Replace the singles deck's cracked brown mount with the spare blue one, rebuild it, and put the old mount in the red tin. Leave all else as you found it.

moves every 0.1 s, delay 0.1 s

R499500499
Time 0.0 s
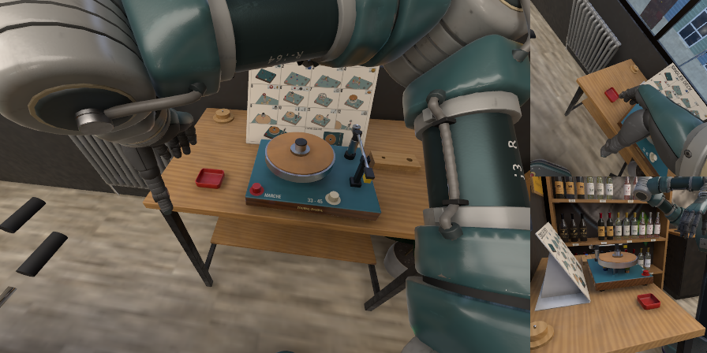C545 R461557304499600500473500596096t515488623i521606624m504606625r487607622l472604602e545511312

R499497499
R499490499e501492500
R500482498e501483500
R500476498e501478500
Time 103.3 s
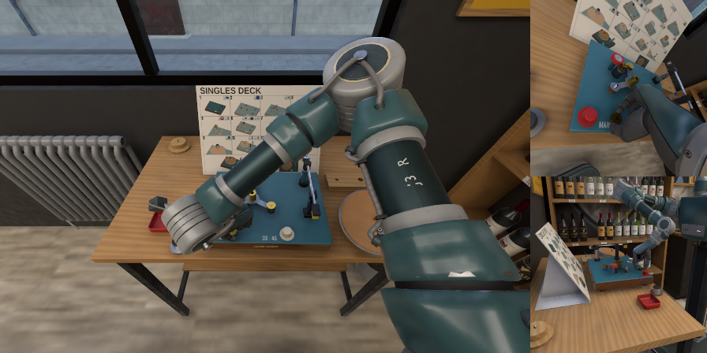C545 R477619317499600500539500592010t514529624i515564625m506545563r490543556l478542551e533531322

hold
hold
hold
Rt501509498i502492498
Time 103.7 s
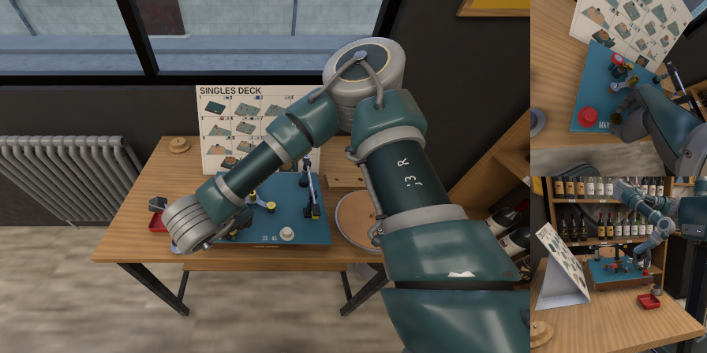C545 R477619317499600500540500592010t514529624i515563625m506545563r490543556l478542551e533531322

Rt500503499i500498499
Rt500499500i500501500
Rt500498500
Rt500498500i500501500
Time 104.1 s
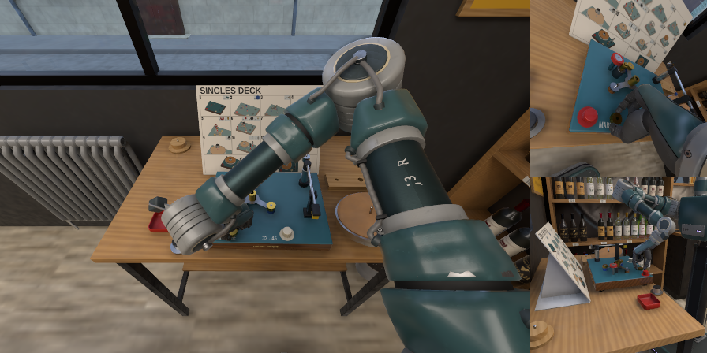C545 R477619317500600500540500592012t514528624i515565625m506545563r490543556l478542551e533531322

Rt500497500i500502500
Rt500496500i500504500
hold
Rt500496500i499504500
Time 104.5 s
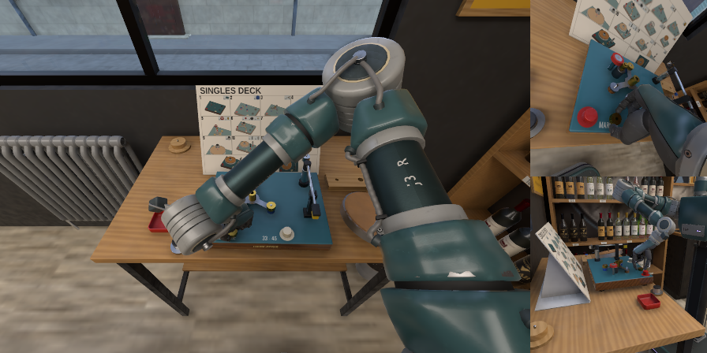C545 R477619317500600500539500592015t514525624i516567624m506545563r490543556l478542551e533531322

hold
R499499499
R499496499t500498501
R499492499500502500500t501503500i501498500m500499511r500498510l501497508
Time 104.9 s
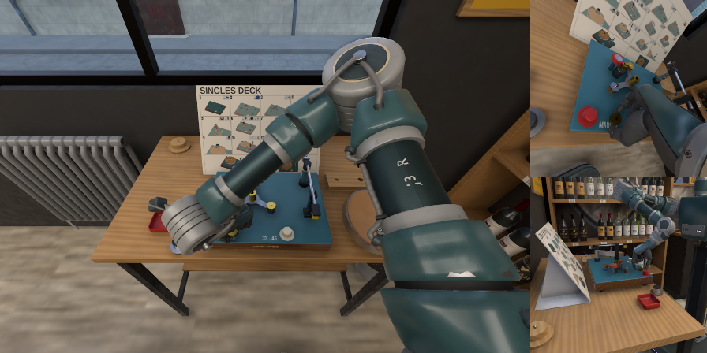C545 R477619317500600500539500592020t514522624i515570624m506545563r490543556l478542551e533531321

R500486500500507500500t502510499i502492499m500499509r500498507l501497506
R501482503500514500500t501500500i500502501m500499509r500498508l500498507
R503482511500523500500i499504501m500500502r500500502l500500502
R505485518500530499500i499505501m500500502r500500502l500500502
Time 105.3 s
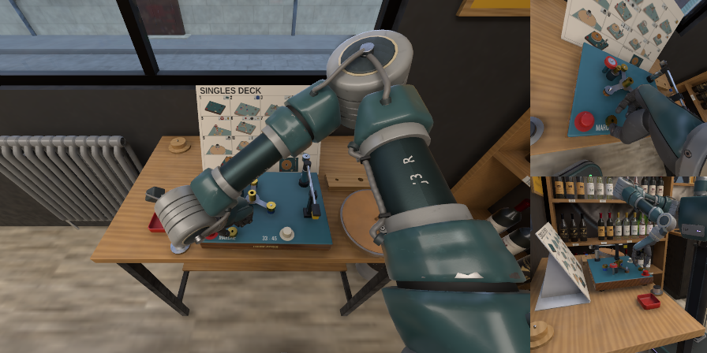C545 R477613318499600500552501585014t515526624i516568625m506543573r490540564l479539558e534528321

R505488520500536499500r500500501
R505491519500538499500e490493497
R505492519501539500500e490491496
R506491519501539500500e494498499
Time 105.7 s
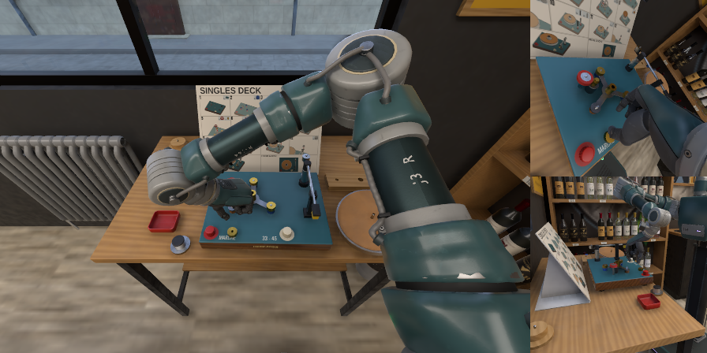C545 R480608327500600499588500547019t515523624i515571625m506543574r490540566l479539559e531526320

R506492519500539500500e498506502
R506493519500539500500
R506494519500539499500
R506494519501539499500
